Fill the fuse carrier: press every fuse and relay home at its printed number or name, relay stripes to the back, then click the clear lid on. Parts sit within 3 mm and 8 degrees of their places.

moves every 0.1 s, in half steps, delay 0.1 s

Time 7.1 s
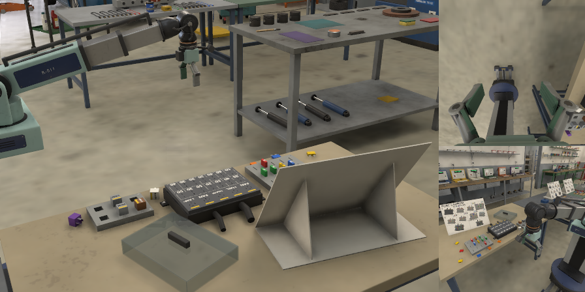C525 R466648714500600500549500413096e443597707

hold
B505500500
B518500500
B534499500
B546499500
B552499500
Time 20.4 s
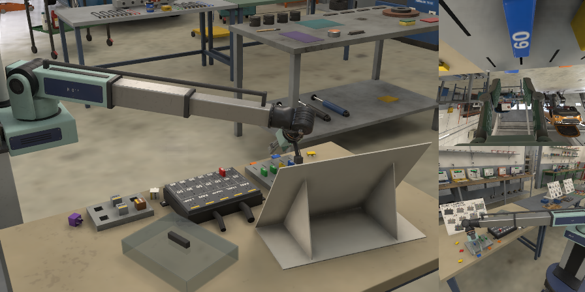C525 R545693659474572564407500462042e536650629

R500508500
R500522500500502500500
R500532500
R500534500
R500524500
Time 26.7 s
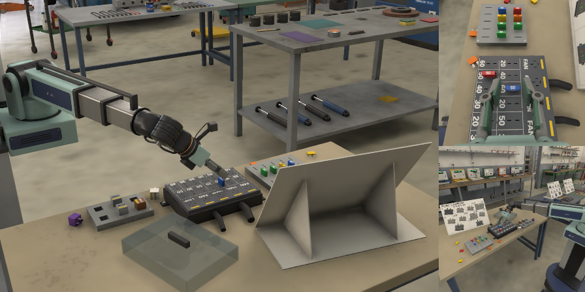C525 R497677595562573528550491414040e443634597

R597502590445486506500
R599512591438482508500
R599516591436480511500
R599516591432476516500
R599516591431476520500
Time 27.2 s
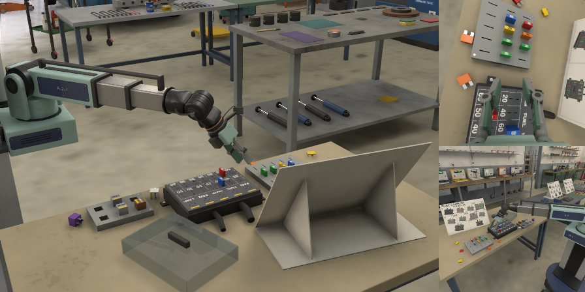C525 R515678612556583506560464428040e460631619

R597518593431474526503
R597518593433474530503
R597518593433474533500
R599516591435474537500
R599516591438474539500
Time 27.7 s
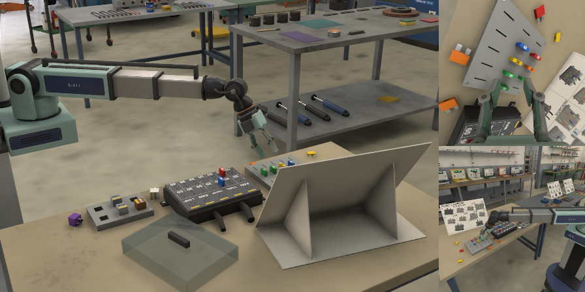C525 R535681631542586473579450463043e486632651

R599514591443476543500
R597514593446478546500
R597516593451480545500
R599516594456482546500
R597518593461486543500
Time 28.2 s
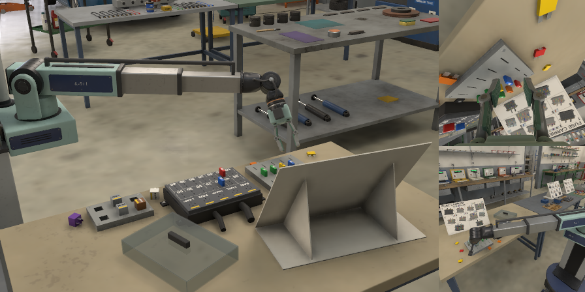C525 R558685652522578441596472499043e523641688

R597518593466488540500
R584528581474492533500
R562536560482494524500
R537536537489496517500
R517524517
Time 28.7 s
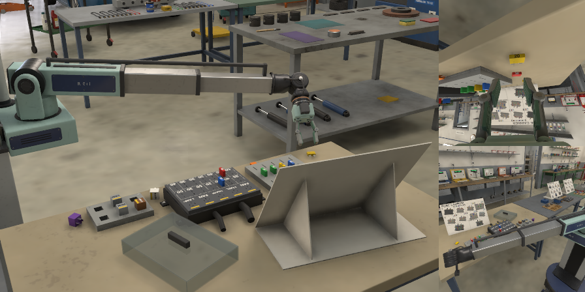C525 R574690668509568428600497509043e544649706

hold
hold
hold
R501516498501502498500
R501528498
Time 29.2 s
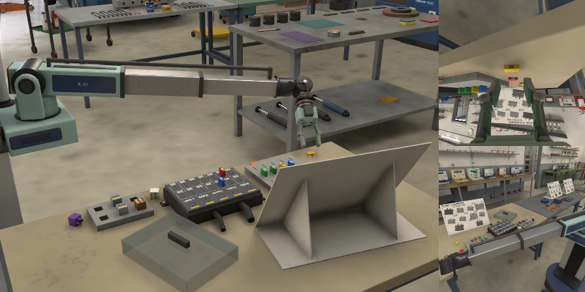C525 R576693670507567426599500510043e547652709

R501536498500504500500
R500530500500502500500
R500518500
R500510500500500500460
R500504500500500500460
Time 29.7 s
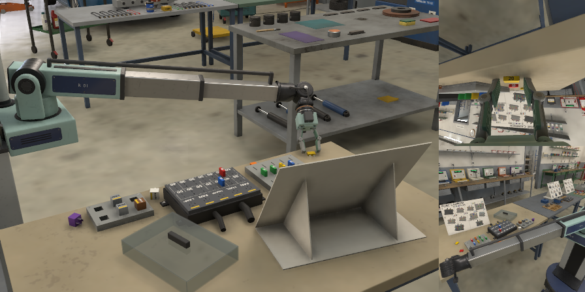C525 R576698670506567426600500508043e548657709

R500502500500500500460
R500500500500500500460
hold
hold
R498496499
R494472495504502495500
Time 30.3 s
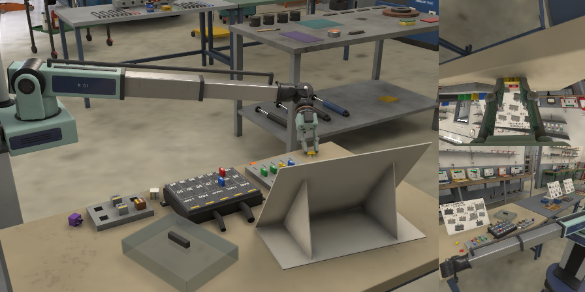C525 R576699670506567426600500508028e548657709

R488446487509504486500
R466430466518506476500
R444430442526510467500
R424446420534514460500
R414458412540516455500
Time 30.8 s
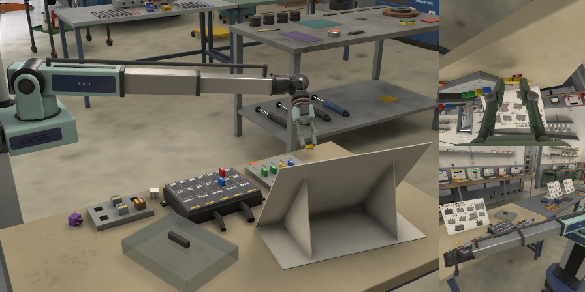C525 R570688664513573433599486503028e535643697

R408472407547520453500
R408478407551522452500
R407482406556526453500
R408482407561528455500
R407482406566530459500
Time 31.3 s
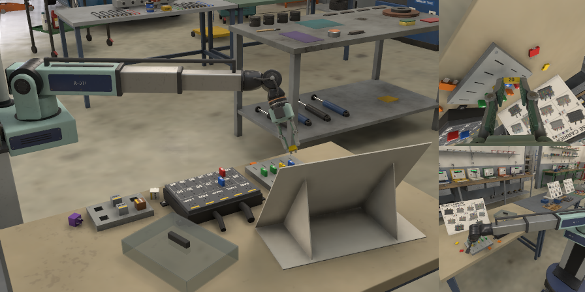C525 R551682644531585458587457478028e506633666

R407480406569530461500
R407482406571530466500
R408480407571530471500
R408480407570530476500
R408480407571528481500
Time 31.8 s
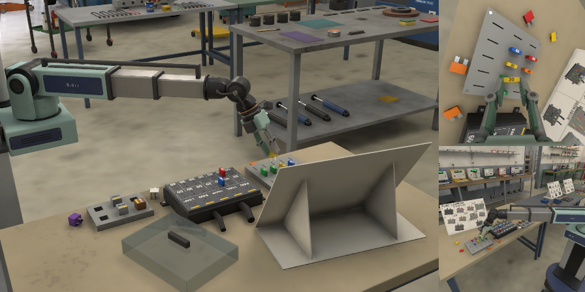C525 R534679626547588490569457442028e483629639

R407480406567526486500
R407482406564522489500
R409492410556518492500
R416506416548514496500
R438526437535510498500
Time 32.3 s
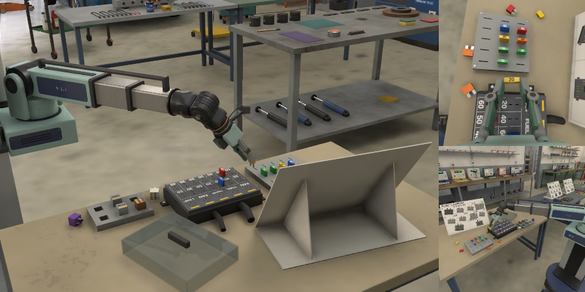C525 R515675607557579521552485416028e460630607

R463538461524506499500
R483532483513504500500
hold
hold
hold
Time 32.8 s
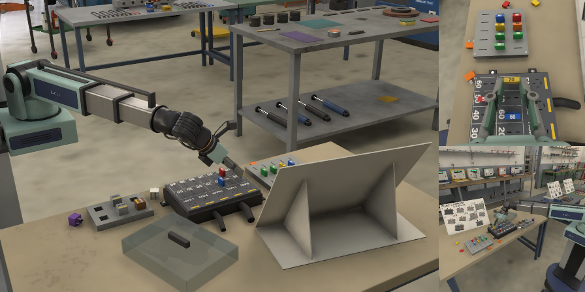C525 R506681598559574532547500412028e452637595

R500510500
R500520500
R500528500
R500530500
R500530500
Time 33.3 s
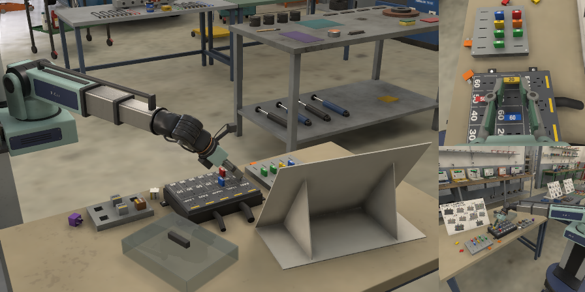C525 R506683598559574532547500412028e452640595

R500532500
R500526500
R500520500499500504500
R500508500
R500500500
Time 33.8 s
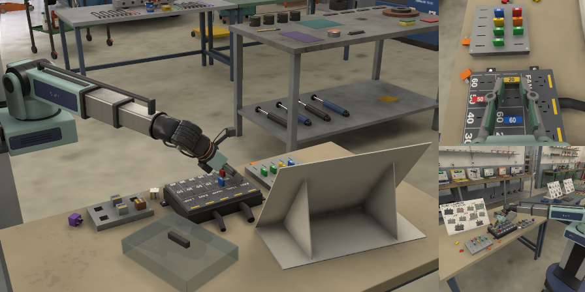C525 R506686598560573532547500412028e452643594

R500498500
hold
hold
R498498499500500500512
hold
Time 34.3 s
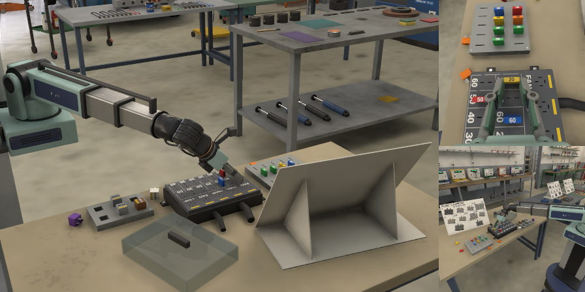C525 R506686598559574532548500412028e452642595

hold
hold
hold
hold
R502498501
R512484507494498500500
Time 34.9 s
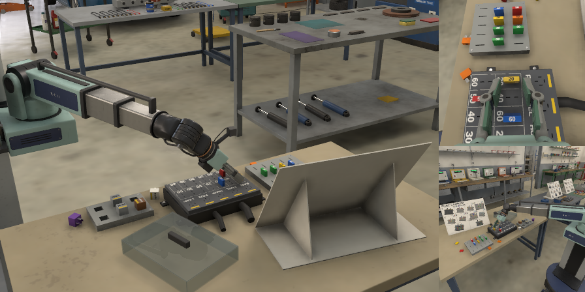C525 R506685598559574532548500412040e452641594

R526472516486496501500
R553472534473494504500
R577484549459490505500
R597496561445484509500
R606504566436480514500
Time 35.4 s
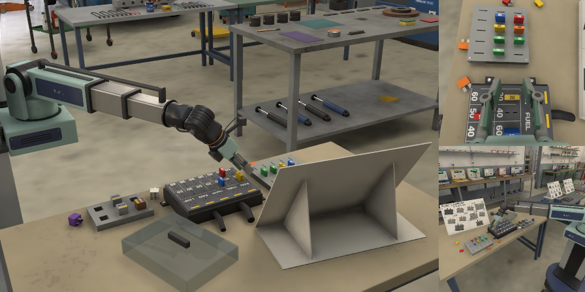C525 R517682605555581519553484417040e464635607

R608506567429476519500
R606506566425474523503
R605504565424472528500
R603504564425472533500
R601504564428470539500
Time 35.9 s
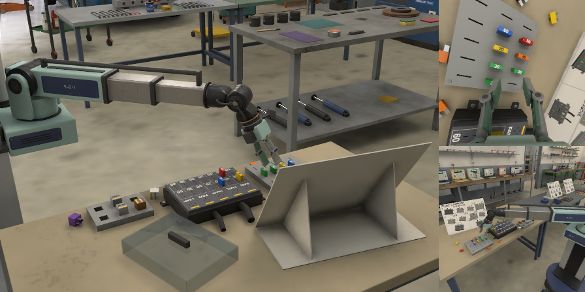C525 R537683618542590486570459441043e486632630

R599506563431472544500
R601506564433472548500
R603504564436474554500
R605504568441474555500
R607506569448478556500
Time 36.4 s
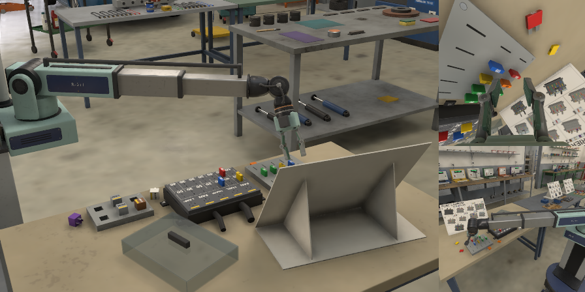C525 R561684633516583446593469481043e526636665

R605516568455482554500
R598528564462486549500
R572542548472490536500
R544548529482494524500
R518538513491498514500
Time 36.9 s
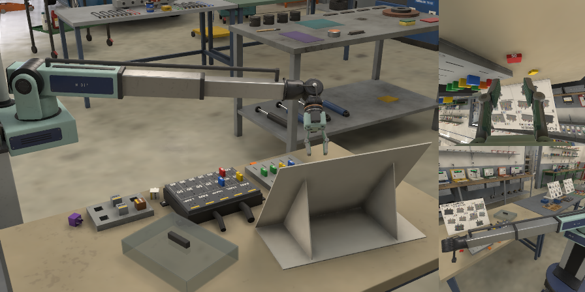C525 R578689644499569428600496495043e552646683

R507520504
hold
hold
hold
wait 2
R500514500
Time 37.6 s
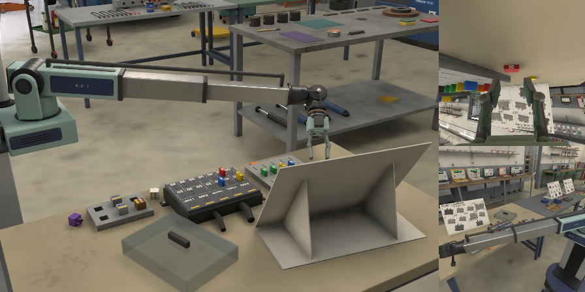C525 R579693645497567426600500496043e556652686

R500528500500502500500
R500536500
R501532498
hold
R500508500500500500460
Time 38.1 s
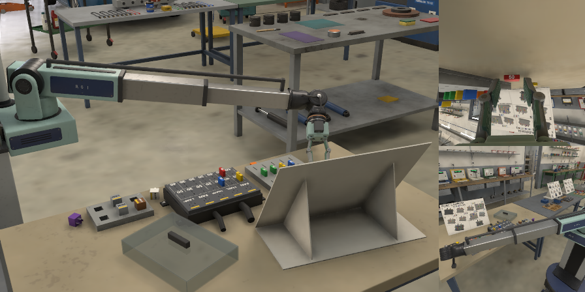C525 R579698645496567426600500495043e557657686

R500502500500500500460
R500502500500500500460
hold
R500500500500500500472
hold
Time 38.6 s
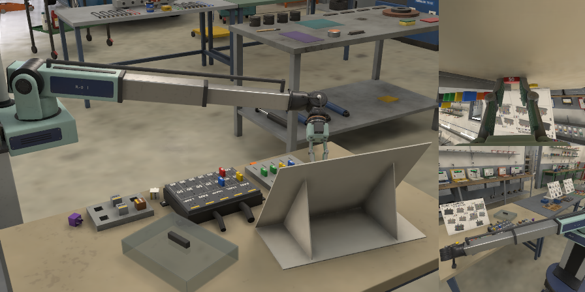C525 R579699645496567426600500495028e557658686

R500496500
R497472497502500494500
R488444493506502490500
R467420480514504480500
R443412465519506474500
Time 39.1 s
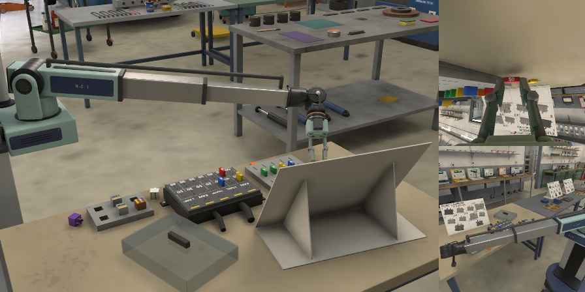C525 R578691644499569428600495494028e553650684

R419424450524508468500
R403440442528510464500
R392462435531514460500
R388474431535516459500
R386482430539518460500
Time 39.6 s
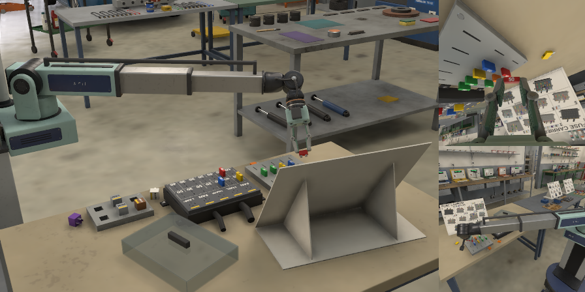C525 R558680632513581443594472483028e526633666

R386484430543518458500
R386486433546520461500
R386486433549520460500
R386486433552522463500
R386486430554522464500
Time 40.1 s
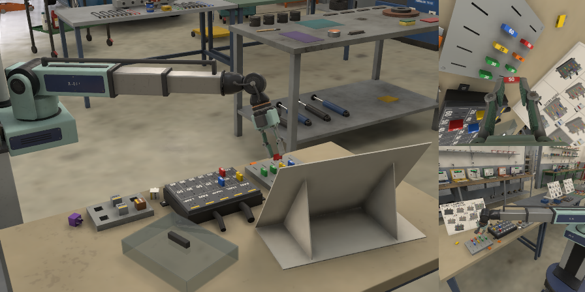C525 R537677619530589466581458460028e499627646

R386486430556522468500
R385486432556522471500
R385484432556522474500
R385484432555522478500
R385484432555520481500
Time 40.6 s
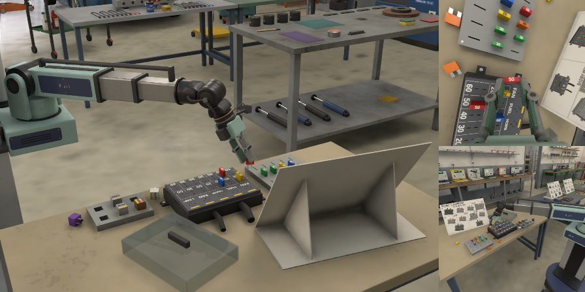C525 R513674604547588496563463432028e467625620

R385484432554518485500
R385488432552514489500
R388494431547512490500
R395514435543512492500
R407536443536510494500
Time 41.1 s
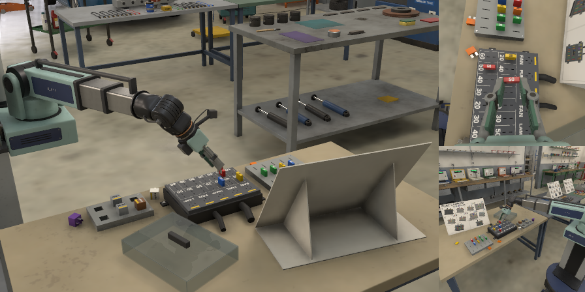C525 R487672588557579523551489415028e435628591

R434552460528506498500
R461554478518504500500
R484538491
hold
R498506499
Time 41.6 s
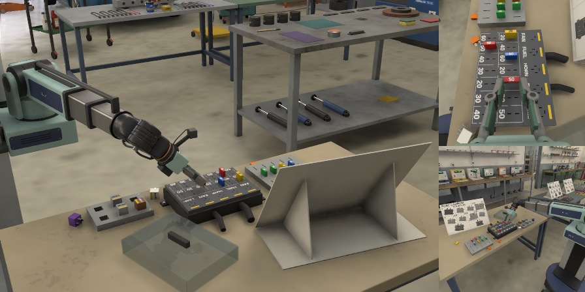C525 R478680583559574532548500412028e427637583

hold
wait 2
R500510500
R502520501
R502528501
R502530501
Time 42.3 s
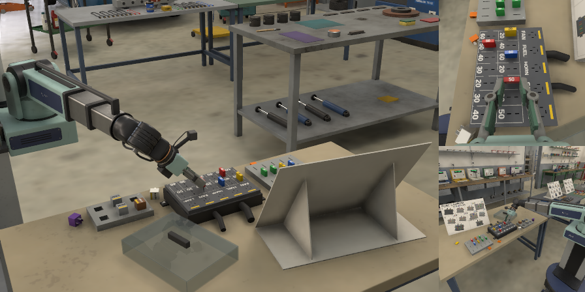C525 R478682583559575532548500412028e427638583

R500528500
R500530500
R501526498
hold
R501508498
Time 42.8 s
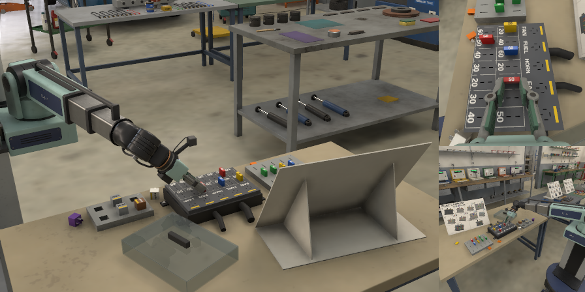C525 R478686583560573532548500412028e427642582

R501500498
R500498500
hold
R500498500
hold
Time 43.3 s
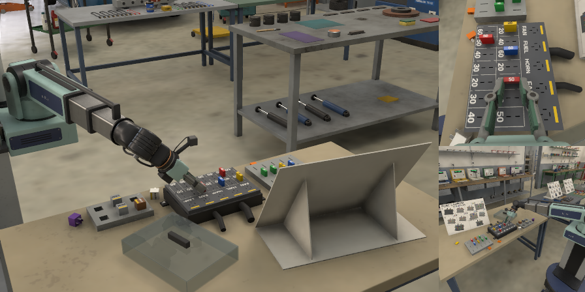C525 R478686583559574532548500412028e427641583

hold
hold
R500498500500500500512
hold
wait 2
R500496500
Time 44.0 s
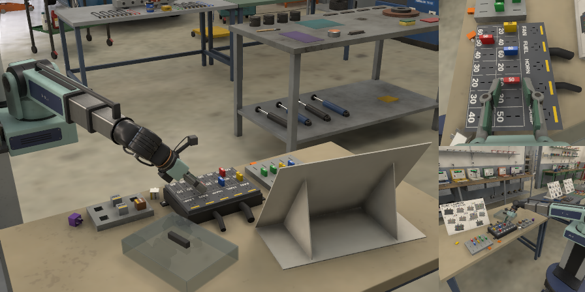C525 R478685583558575532548500412040e427641583

R504472501495496496500
R515444504487490494500
R544426513473482488500
R576428522463474485500
R606450532453464481500
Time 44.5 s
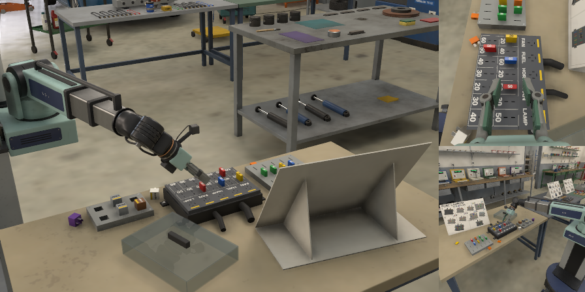C525 R482677584560575529553490416040e429635584

R625476538446458480500
R633500541437454478500
R635514541431452479500
R633520541427450481500
R631524540426448482503
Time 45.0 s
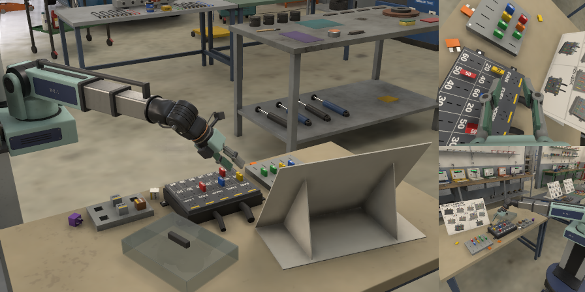C525 R508673592563576516571452449040e449630596

R630524539425446486500
R627524539422446490500
R625522538423446492500
R624522539421448494500
R627522539422448497500
